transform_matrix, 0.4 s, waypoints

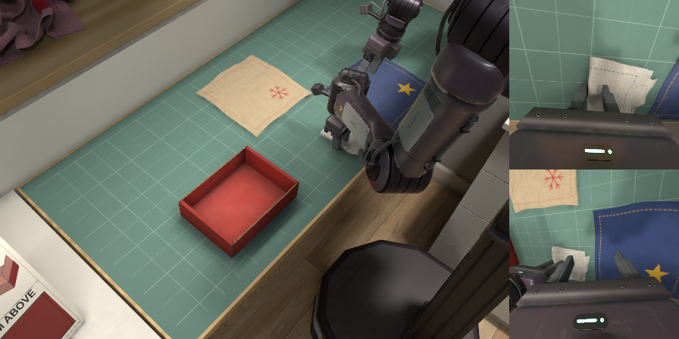R 408 -186 105, 13 27 -96, 3 -96 -26, 78. L 351 -17 14, 0 -7 -100, 1 -100 7, 29. Base. Camera -25 783 979, 39 -47 -79, -74 -67 3
right matrix: 0.991 0.028 0.130 0.408 -0.007 -0.964 0.266 -0.186 0.133 -0.264 -0.955 0.105; gripper: 0.078
left matrix: 1.000 0.007 -0.001 0.351 0.007 -0.998 -0.068 -0.017 -0.002 0.068 -0.998 0.014; gripper: 0.029
base: 0.000 0.000 0.000

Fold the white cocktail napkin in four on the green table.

left matrix: 1.000 0.007 0.004 0.351 0.008 -0.991 -0.131 -0.025 0.003 0.131 -0.991 0.011; gripper: 0.015
